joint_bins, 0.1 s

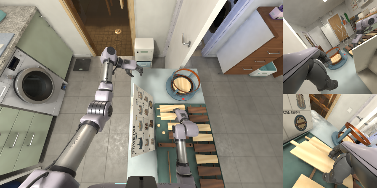R joints -24 -1 116 -1 -55 1, 341 -265 48, 0 1 -100, 100 -2 0, 44, tips 15 18 124, 23 77 125, 5 77 125, -11 40 62, -27 38 56. L joints 48 -5 54 56 -97 -73, 607 36 229, -9 -37 -93, -4 93 -37, 50, tips 15 -14 125, 23 -79 125, 5 -79 125, -11 -40 66, -27 -38 59. Torso joints 569. Base. Head 0 69. Camera 216 0 856, 36 0 -93, 0 -100 0

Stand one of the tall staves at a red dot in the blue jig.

139 128 130 139 113 144 78 128 125 129 128 129 128 128 130 128 128 128 127 128 128 128 130 126 125 133 129 134 132 128 128 128 128 128 128 128 128 128 128 128 128 128 128 128 128 128 128 128 128 128
